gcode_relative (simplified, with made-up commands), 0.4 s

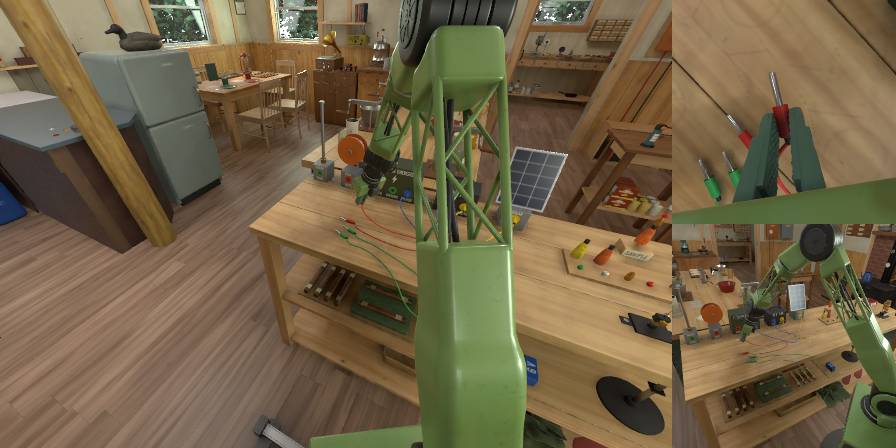R 864 15 935, 33 18 -93, 47 -88 0, 12. Base. Head -6 38. Camera 25 186 1502, 78 -8 -62, -10 -100 0

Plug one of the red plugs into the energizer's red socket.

G91 G1 X20.0 Y-19.1 Z1.9 A-0.1 B0.1 C-17.0 S6.6
